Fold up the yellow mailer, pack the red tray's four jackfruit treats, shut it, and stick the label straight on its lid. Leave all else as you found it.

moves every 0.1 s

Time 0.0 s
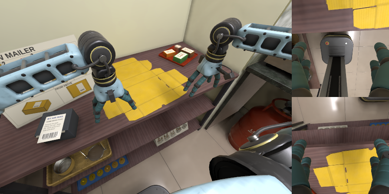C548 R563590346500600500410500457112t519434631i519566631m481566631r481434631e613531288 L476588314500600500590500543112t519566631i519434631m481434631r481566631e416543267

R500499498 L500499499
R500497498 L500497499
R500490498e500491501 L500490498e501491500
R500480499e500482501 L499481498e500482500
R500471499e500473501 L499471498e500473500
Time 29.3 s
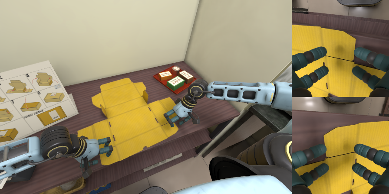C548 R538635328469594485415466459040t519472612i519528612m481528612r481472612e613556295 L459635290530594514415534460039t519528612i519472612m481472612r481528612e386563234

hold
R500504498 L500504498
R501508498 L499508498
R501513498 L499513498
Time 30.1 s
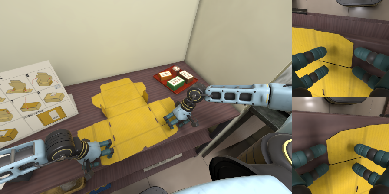C548 R538640327469594485415466459040t519472612i519528612m481528612r481472612e612557296 L459640290530594514415534460039t519528612i519472612m481472612r481528612e387566235

R494504496 L505505501
R493501496 L507502502
R492500495 L508500503t500501501
R494498496 L506498502
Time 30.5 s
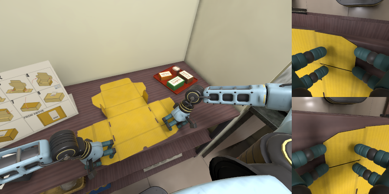C548 R536642327469594485415466459040t519472612i519528612m481528612r481472612e611557298 L461642291530594514415533460040t519528612i519472612m481472612r481528612e388567237

R495496497 L505496502r500501501
R494491497 L505491501e501494504
R493484496r500501500 L506485502
R491477495r500501499 L508478502r500498499
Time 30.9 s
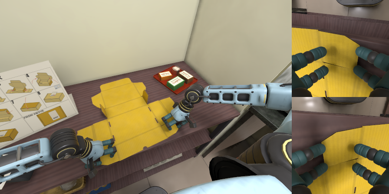C548 R536640326470594485415466460041t519470614i519528612m481528612r481470614e612557297 L461640291530594514415533459042t519530614i519472612m481472612r481531614e388565237

R488474493 L511475504t500497498r500497498
R485475491r500502498 L515474506t500497497e504498509
R481477490t500503498r500503498 L519476507t500496497r500496497e507514508
R478480488 L523479509t500496497r500496497e511532507
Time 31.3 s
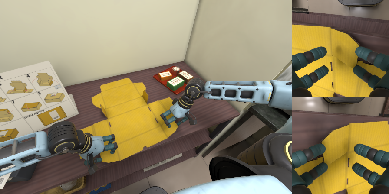C548 R533631326470594486415467459041t519471613i519528612m481528612r481471613e612556297 L464632293529595514414532459041t519529613i519472612m481472612r481529613e388564240

R476483487t500502498r500503498 L525483510r500497497e517545507
R474487486 L527488511e521550507
R474491486 L526492511e525549508
R474494486t500499501r500499501 L525495511t500502501r500501501e526543509
